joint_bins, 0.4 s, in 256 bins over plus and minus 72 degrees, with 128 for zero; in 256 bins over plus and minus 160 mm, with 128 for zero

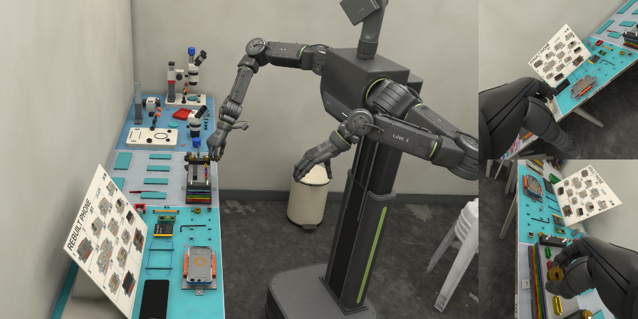R joints 85 60 -127 104 43 -18 43, 477 -247 146, -1 0 -100, 82 57 -1, 19, tips 12 22 104, 20 53 105, 5 55 105, -9 36 47, -18 35 43. L joints 129 101 -121 138 75 -66 26, 386 322 387, 0 0 -100, -97 25 0, 81, tips 13 10 103, 18 -89 104, 3 -90 105, -11 -90 102, -24 -88 86. Torso joints 867. Base. Camera 991 1235 1016, -33 -81 -48, -94 34 7

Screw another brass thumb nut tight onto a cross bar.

121 102 139 90 216 128 41 14 128 128 128 128 128 128 128 128 128 128 128 128 128 128 128 128 129 129 129 128 127 128 255 128 128 128 128 128 128 128 128 128 128 128 128 128 128 128 127 128 128 128
